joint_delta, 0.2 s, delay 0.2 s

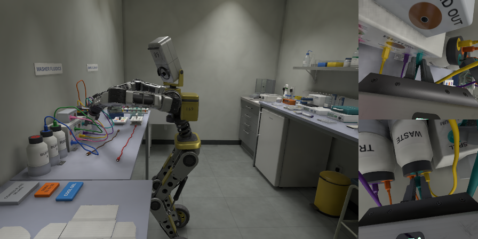R joints 100 27 -99 97 -139 68 83, 620 -75 195, 85 2 -53, -2 100 1, 14. L joints 102 30 -112 92 -105 32 -94, 591 34 115, 55 -46 -69, 2 -82 57, 14. Torso joints 381. Base. Camera 63 1418 489, -5 -97 -24, -100 4 3

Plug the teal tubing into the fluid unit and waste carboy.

R468492472490469479529487 L500501500498509500492486 T499 B500500500
